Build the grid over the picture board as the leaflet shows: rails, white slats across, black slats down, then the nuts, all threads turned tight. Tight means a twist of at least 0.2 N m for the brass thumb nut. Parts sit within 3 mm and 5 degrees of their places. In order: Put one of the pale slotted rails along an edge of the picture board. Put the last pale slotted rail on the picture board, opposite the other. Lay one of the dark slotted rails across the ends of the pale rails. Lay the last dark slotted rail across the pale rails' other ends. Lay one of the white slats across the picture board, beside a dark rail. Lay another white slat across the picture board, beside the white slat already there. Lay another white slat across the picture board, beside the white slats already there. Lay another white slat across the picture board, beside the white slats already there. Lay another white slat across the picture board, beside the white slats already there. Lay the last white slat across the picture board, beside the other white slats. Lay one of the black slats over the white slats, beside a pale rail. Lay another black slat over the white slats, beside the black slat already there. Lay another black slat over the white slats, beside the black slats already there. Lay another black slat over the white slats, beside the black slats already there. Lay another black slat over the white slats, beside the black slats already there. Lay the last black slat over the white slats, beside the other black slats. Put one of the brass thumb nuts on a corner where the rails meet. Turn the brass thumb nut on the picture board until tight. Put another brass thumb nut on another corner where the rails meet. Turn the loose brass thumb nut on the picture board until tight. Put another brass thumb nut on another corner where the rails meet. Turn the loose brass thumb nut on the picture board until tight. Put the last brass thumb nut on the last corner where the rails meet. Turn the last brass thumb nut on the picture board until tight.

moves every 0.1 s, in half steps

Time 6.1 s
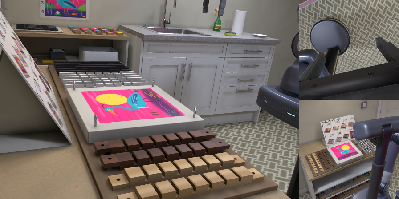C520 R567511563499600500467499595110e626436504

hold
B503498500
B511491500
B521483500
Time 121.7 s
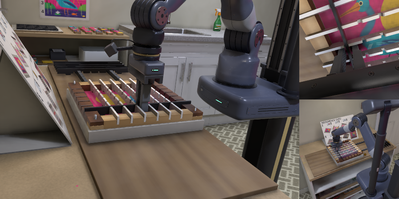C520 R498568421500600499462501592016e545455468

R501494502
R498474509
R494456521
R480462552
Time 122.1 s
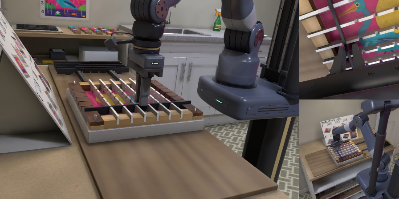C520 R497563422500600499462501592016e546452470

R468482582
R462492597
R462496597
R460498597
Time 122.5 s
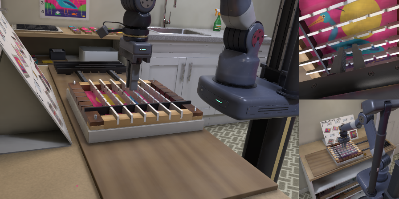C520 R490560442500600499462501592016e545449480

R462500597502500499500
R462500599
R462500597
R462498597
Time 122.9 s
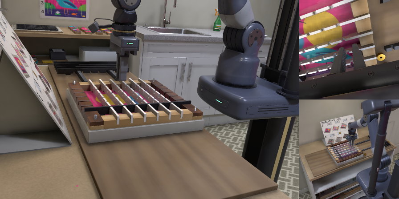C520 R481560463500600499462501592016e541448490

R460498597
R461498595
R460500597
R461500595
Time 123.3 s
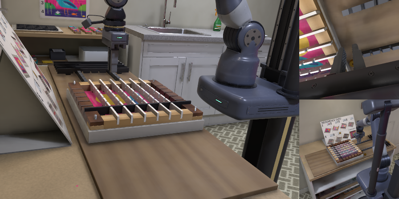C520 R472560485500600499462501592016e537449499

R461498595
R462498597
R460500597
R459500595
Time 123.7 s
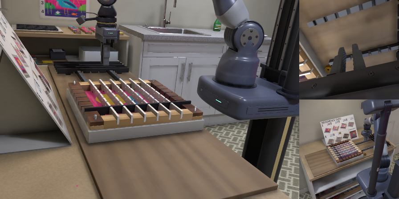C520 R463560506500600499462501592016e532451508

R462500597
R465504592
R463510588
R471518571
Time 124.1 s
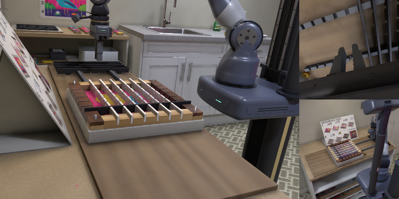C520 R455561527500600500462500592016e526457517

R478524552
R488526531
R496522516
R499512504
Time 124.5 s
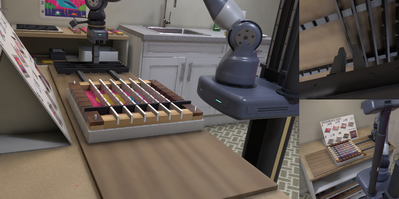C520 R451567535500600500462500592016e521462521

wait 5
R502498499
hold
R502498499
hold
R502498499
hold
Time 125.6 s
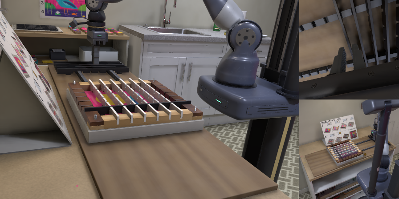C520 R451567535500600500462500592016e521462521

R502506499
R502512499
R502516499
R502518499
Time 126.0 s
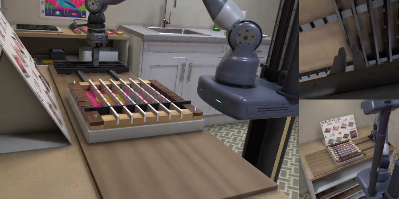C520 R451570535500600500462500592016e520463521

R500524500
R500528500
R502520501
R502508501
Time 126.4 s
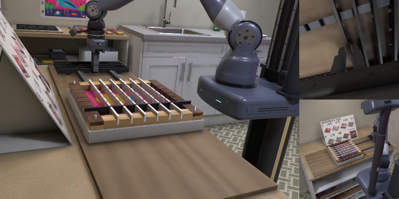C520 R451575535500600500462500592016e518465522

hold
R502500499499500502484
hold
R502498499500500500500
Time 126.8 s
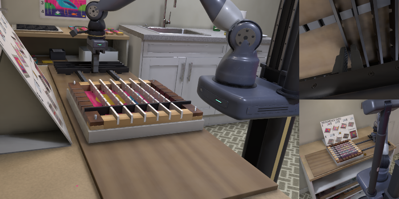C520 R451576535499600499462500592006e518465522

hold
hold
R502498501
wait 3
R502472499
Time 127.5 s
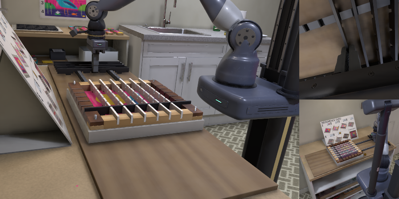C520 R451576535499600500462500592004e518465522

R503446495
R509426481
R518420461
R529438437
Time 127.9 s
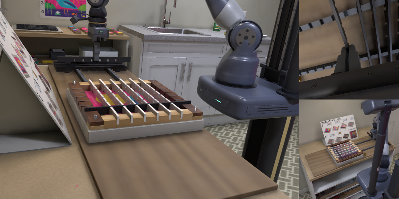C520 R453561530499600500462500592004e525458519

R538464418
R540486409
R541494406
R543498406
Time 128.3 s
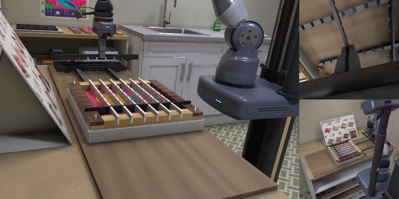C520 R461557511499600500462500592004e532451510

R543500406
R541500405500500500500
R541498406
R540498409
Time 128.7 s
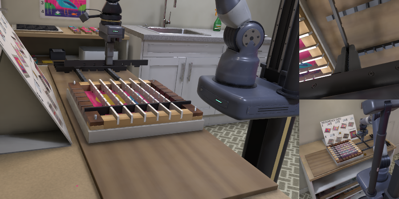C520 R470557490499600500462499592004e538448501

R541498406499500498500
R541500406
R540498409
R540498409
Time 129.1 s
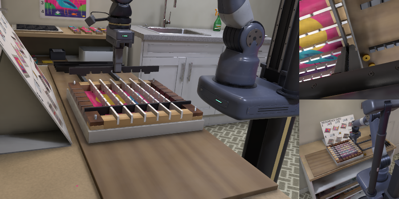C520 R479557468500600501462499592004e542447492

R540500409
R540500409
R540498409
R538500411
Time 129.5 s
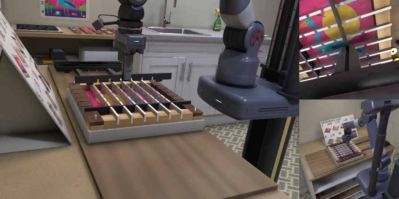C520 R487557448500600500462500592004e545447483

R537504414
R531508428
R523508445
R517512466
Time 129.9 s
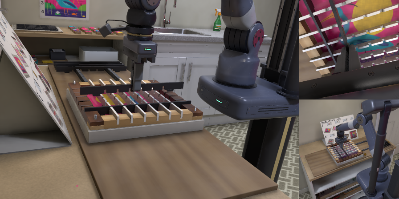C520 R494558431500600500462500592004e547450475

R511512480
R504508493
R502502499
hold
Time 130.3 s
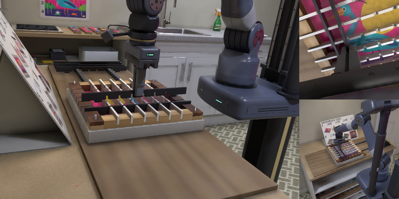C520 R495560428500600500462500592004e546451473

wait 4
R501498504
hold
hold
hold
R499502502
R499506502498500501500
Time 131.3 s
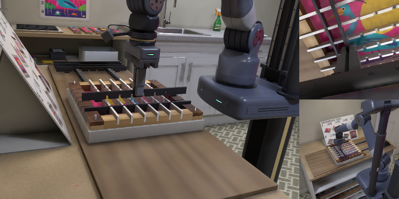C520 R495561428500600500462500592004e546451473

R501514502
R501522502
R501526502
R501524502
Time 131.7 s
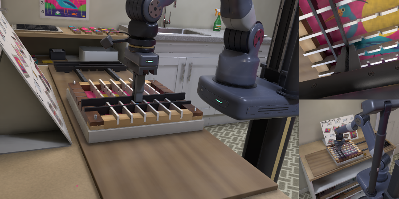C520 R495565428500600499462501592004e544453472

R501514502
R501504502
hold
hold
R501500504500500500512
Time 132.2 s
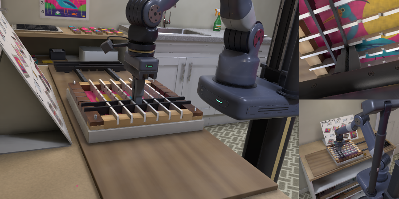C520 R495567428500600499462501592004e544453471

hold
hold
hold
R499484504
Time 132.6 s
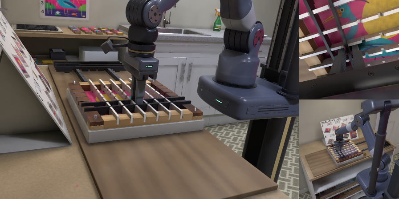C520 R495568428500600499462501592016e544453471

R497462511
R489458533
R474474568
R465488592
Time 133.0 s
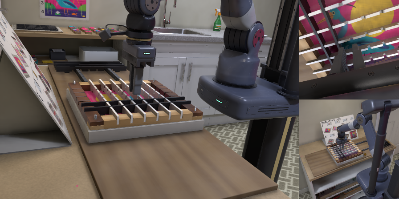C520 R492561436500600499462501592016e545450478

R461494595
R461498595502500499500
R462498597
R462498597
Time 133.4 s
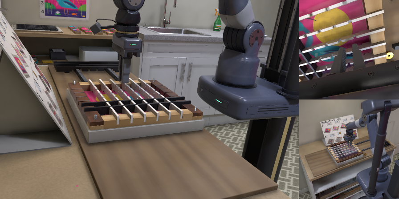C520 R483560458500600499462501592016e542448487

R461498595
R463500594
R463500594
R462498597
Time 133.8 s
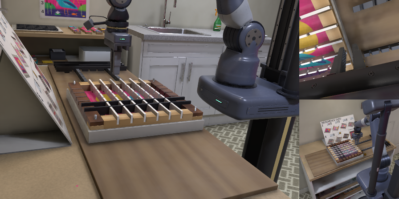C520 R474560479500600499462500592016e538448496

R461498595
R459500595
R459500595
R461498595
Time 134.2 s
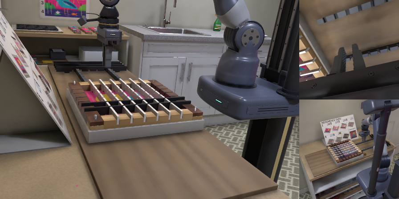C520 R466560500500600500462500592016e533450505

R462498597
R462500597
R462500597
R463502592
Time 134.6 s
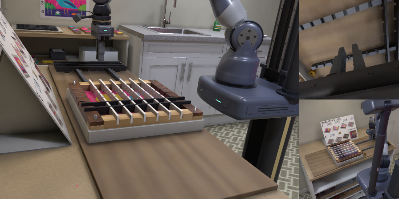C520 R457560522500600500462500592016e528455515

R463508588
R468514581
R475522564500500500500
R485524542
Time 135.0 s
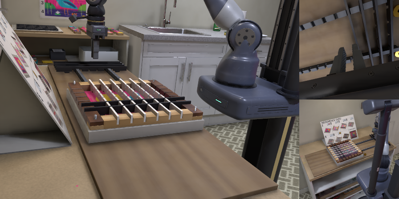C520 R450563539500600500462500592016e521462523

R492524521
R498516509
R501508502
hold
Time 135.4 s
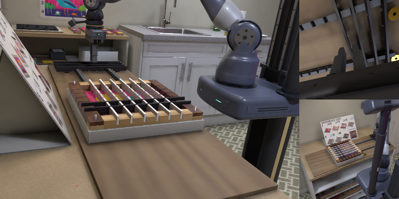C520 R449567542500600500462500592016e519465525

hold
hold
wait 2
R503498497
hold
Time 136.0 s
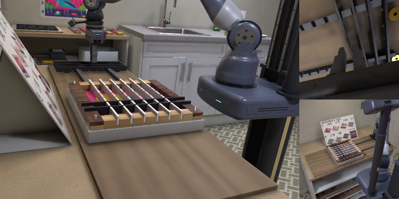C520 R449567542500600500462500592016e519464525

hold
hold
R502506499
R500514500
R500516500501500502500
